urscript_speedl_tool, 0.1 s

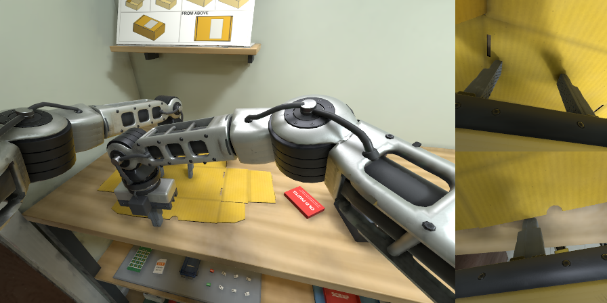R -171 385 274, 0 100 0, 100 0 -9, 0. L -166 381 444, -1 98 -18, 100 0 -6, 84. Base. Head 0 34. Camera 1198, 0 56 83, 100 0 0

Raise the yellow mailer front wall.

speedl(in_tool([0.065, 0.004, 0.000, 0.00, 0.00, 0.00]), a=5) # right
rq_move(255) # right
speedl(in_tool([-0.019, 0.001, 0.004, 0.00, 0.00, 0.00]), a=5) # left
rq_move(60) # left
set_base([0.000, 0.000, 0.00])
set_head([0.00, 0.00])
